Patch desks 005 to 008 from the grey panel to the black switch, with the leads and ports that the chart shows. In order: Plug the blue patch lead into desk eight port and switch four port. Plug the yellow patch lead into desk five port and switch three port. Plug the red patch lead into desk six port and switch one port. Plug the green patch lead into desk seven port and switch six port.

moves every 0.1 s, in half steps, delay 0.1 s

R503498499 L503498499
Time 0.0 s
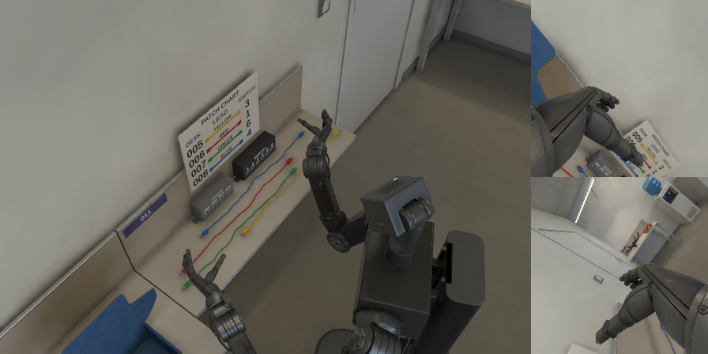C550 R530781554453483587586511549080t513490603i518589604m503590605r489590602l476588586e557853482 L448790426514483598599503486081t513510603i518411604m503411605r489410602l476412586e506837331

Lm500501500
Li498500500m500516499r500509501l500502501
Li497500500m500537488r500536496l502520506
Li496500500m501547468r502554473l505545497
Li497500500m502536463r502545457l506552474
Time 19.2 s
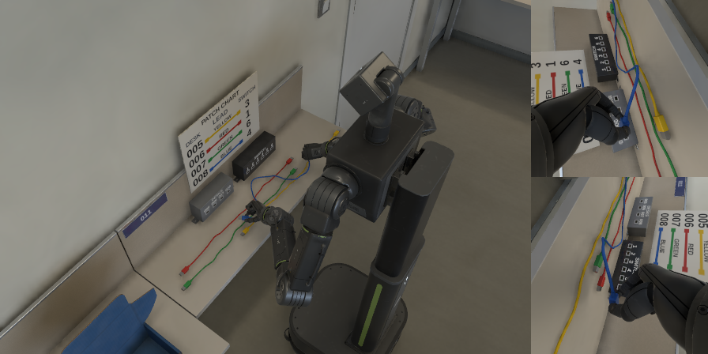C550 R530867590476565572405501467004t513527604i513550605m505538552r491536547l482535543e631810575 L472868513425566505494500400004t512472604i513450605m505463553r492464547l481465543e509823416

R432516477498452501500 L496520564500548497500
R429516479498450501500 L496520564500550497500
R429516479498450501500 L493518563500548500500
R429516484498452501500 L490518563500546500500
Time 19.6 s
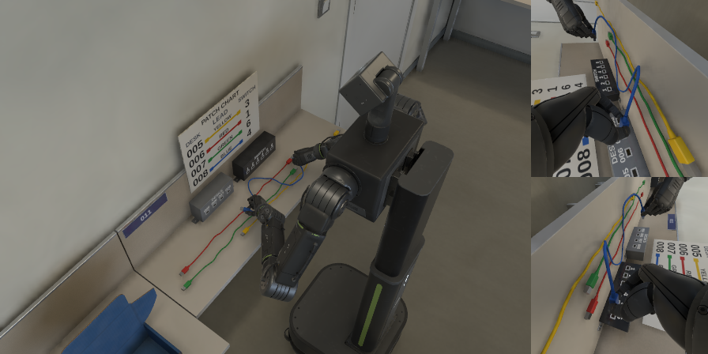C550 R519870585457565562418500443004t513527604i513550605m505538552r491536547l482535543e623809582 L472871525429566525466500406004t512472604i513450605m505463553r492464547l481465543e497820421

R431516490500458500500 L484516558500540500500
R436514499500466500500 L476514554500534497500
R440510511499476498500 L465510550500522497500
R447506520499484498500 L459508545500514500500
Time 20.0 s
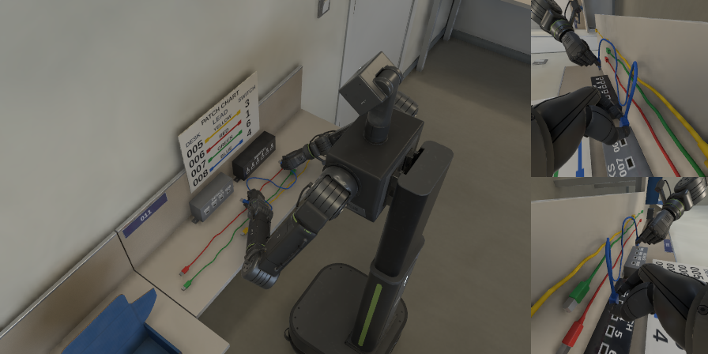C550 R507873582443565549435500424004t513527604i513550605m505538552r491536547l482535543e609807590 L471874536437566541445499417004t512472604i513450605m505463553r492464547l481465543e485815430

R457504523 L461504535500506500500
R467502523 L468502527
R478500514 L475500517t501491497i502511496r499500499
R486500511 L484500512t501495499i501507498
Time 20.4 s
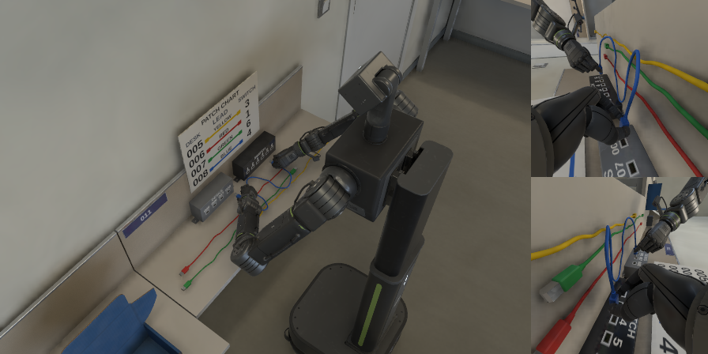C550 R498875586440566545440500420004t513527604i513550605m505538552r491536547l482535543e599804594 L464876542440566545440500420004t512472604i513450605m505463553r492464547l481465543e478812438

L490500507t501496499i501505498m500500501r500500501l501501500
R496500501 Lm500500502r500501501l501501501
Lr500501502
R500498500
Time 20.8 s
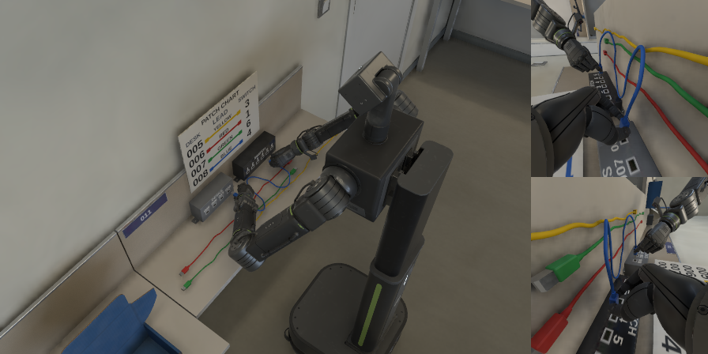C550 R496875587440566545440500420004t513527604i513550605m505538552r491536547l482535543e597803594 L461876544440566545440500420005t512474604i513450605m505463553r492464548l482465543e477811441

hold
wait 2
R498500501 L497498500
R495500504500500503500 L496498501502498499500
R492500506 L492500503503496498500
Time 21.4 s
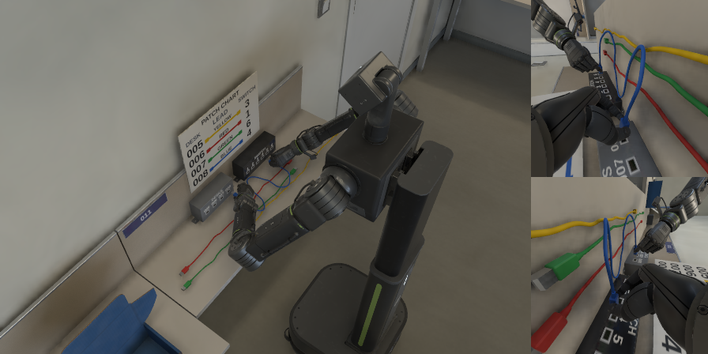C550 R496875587440566545440500420004t513527604i513550605m505538552r491536547l482535543e597803595 L461876544440566545440500420005t512474604i513450605m505463554r491465549l482466544e477811441

R489502509 L491500505503494498500
R486500511498500501500 L489500506
R486500511497500502500 L489498506503496500500
R487500510 L490498507
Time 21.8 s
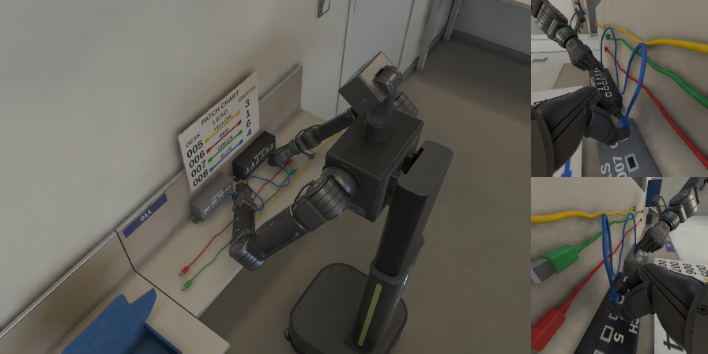C550 R494875589439565545440499420004t513527604i513550605m505538552r491536547l482535543e595804594 L460876545440566544442502419005t512474604i513450605m505463554r491465549l482466544e478811442

R489498509 L492500506
R490498507 L494498505
R490498507 L494498505
R490500507 L494496505
